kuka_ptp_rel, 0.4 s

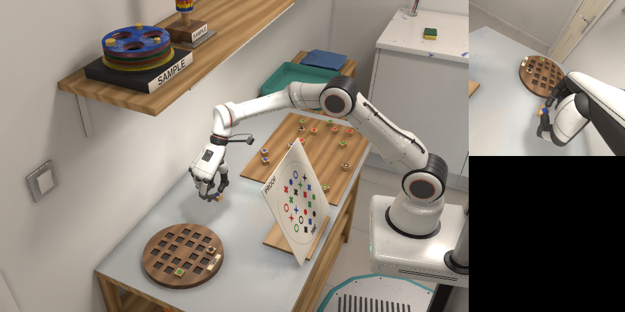R joints 13 47 72 18 73 -113, 724 -26 856, -10 -2 -99, 46 88 -6, 9, tips 24 42 155, 25 83 158, 9 62 97, -14 58 87, -30 57 78. Torso joints 485. Base. Camera 368 1173 1971, 18 -78 -60, -98 -22 -2

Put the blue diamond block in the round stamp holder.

PTP_REL {A1 -9.78, A2 2.07, A3 -2.95, A4 0.15, A5 -0.95, A6 5.15}
GRIP(0.0)
